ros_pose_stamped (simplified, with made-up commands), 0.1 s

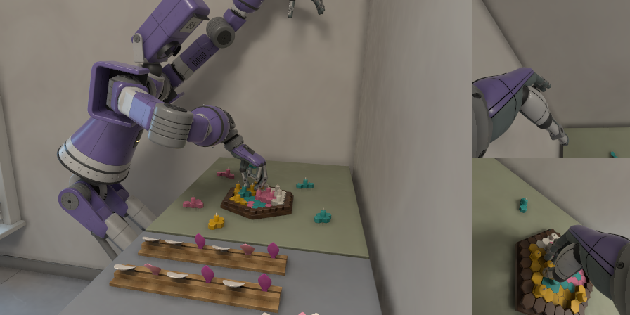R 469 -159 845, -1 0 -100, 99 -17 -1, 14, tips 15 30 124, 24 60 126, 6 59 125, -11 42 59. L 634 136 1399, 22 -21 -95, -96 -22 -17, 96, tips 15 12 123, 21 -106 124, 4 -106 125, -13 -107 122. Base. Camera 507 -1271 1251, -8 96 -27, 100 9 1
right_pose: {position: {x: 0.4686, y: -0.1590, z: 0.8451}, orientation: {x: -0.765, y: -0.644, z: 0.003, w: 0.003}}
right_gripper: {position: 0.0145}
right_thumb: {thumb_x: 0.0149, thumb_y: 0.0300, thumb_z: 0.1245}
right_index: {index_x: 0.0241, index_y: 0.0596, index_z: 0.1262}
right_middle: {middle_x: 0.0059, middle_y: 0.0594, middle_z: 0.1255}
right_ring: {ring_x: -0.0105, ring_y: 0.0417, ring_z: 0.0587}
left_pose: {position: {x: 0.6341, y: 0.1357, z: 1.3993}, orientation: {x: 0.767, y: -0.622, z: 0.156, w: 0.013}}
left_gripper: {position: 0.0960}
left_thumb: {thumb_x: 0.0151, thumb_y: 0.0120, thumb_z: 0.1231}
left_index: {index_x: 0.0211, index_y: -0.1057, index_z: 0.1242}
left_middle: {middle_x: 0.0040, middle_y: -0.1062, middle_z: 0.1253}
left_ring: {ring_x: -0.0126, ring_y: -0.1069, ring_z: 0.1215}
base: {forward: 0.0000, left: 0.0000, turn_left: 0.000}

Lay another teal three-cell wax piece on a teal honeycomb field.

right_pose: {position: {x: 0.4697, y: -0.1590, z: 0.8571}, orientation: {x: -0.765, y: -0.644, z: 0.003, w: 0.002}}
right_gripper: {position: 0.0225}
right_thumb: {thumb_x: 0.0149, thumb_y: 0.0280, thumb_z: 0.1245}
right_index: {index_x: 0.0241, index_y: 0.0656, index_z: 0.1252}
right_middle: {middle_x: 0.0058, middle_y: 0.0650, middle_z: 0.1255}
right_ring: {ring_x: -0.0105, ring_y: 0.0407, ring_z: 0.0637}
left_pose: {position: {x: 0.6339, y: 0.1358, z: 1.3993}, orientation: {x: 0.767, y: -0.622, z: 0.156, w: 0.013}}
